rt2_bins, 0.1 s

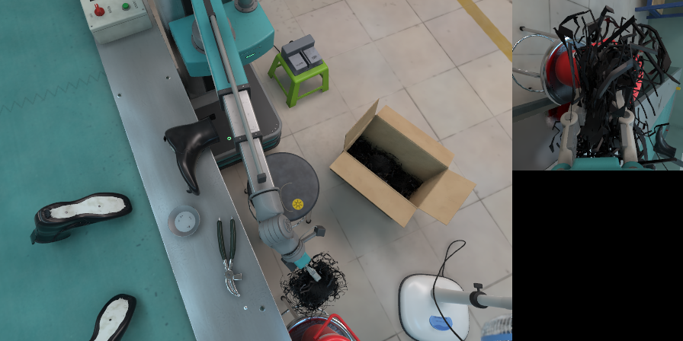R 930 -38 806, 74 31 -60, 59 11 80, 20. Camera 864 -187 1745, -29 13 -95, 40 92 0

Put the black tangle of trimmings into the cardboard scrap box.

0 123 146 128 130 128 133 216
